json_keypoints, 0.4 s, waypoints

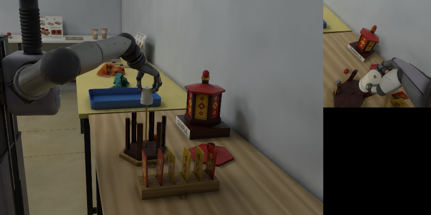R 449 -63 265, -5 24 -97, 98 22 0, 33, tips 13 15 104, 17 61 105, 3 61 105, -10 55 102. Base. Camera 343 -1185 564, 13 94 -31, 99 -13 4
{"arm": {"points": [455.1, -92.2, 381.1, 422.7, -69.0, 264.8, 474.4, -57.3, 264.8], "thumb": [12.6, 15.3, 104.2], "index": [17.5, 61.3, 105.4], "middle": [3.1, 60.5, 105.1], "ring": [-10.3, 55.3, 102.2]}, "base": [0.0, 0.0, 0.000]}

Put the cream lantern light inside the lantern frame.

{"arm": {"points": [454.1, -92.4, 263.3, 429.9, -67.2, 147.0, 466.8, -58.8, 147.3], "thumb": [13.4, 24.7, 103.1], "index": [17.8, 55.4, 104.3], "middle": [3.3, 57.2, 104.2]}, "base": [-0.1, 0.0, 0.000]}
